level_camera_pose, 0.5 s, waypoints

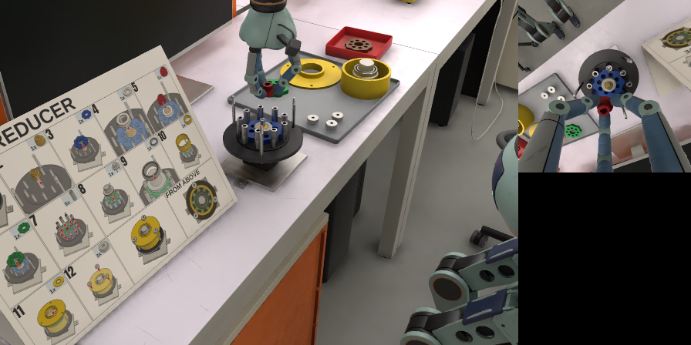R 14 489 877, 0 100 1, -100 0 8, 21, tips 0 -18 146, 16 9 146, -16 10 146. Base. Camera 657, 0 61 79, 100 0 0
R504622469500600501400500508021t500500500i500500500m500500500 B500500500

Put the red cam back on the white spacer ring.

R502633467500600500400500505006t500505498i494497497m506497497
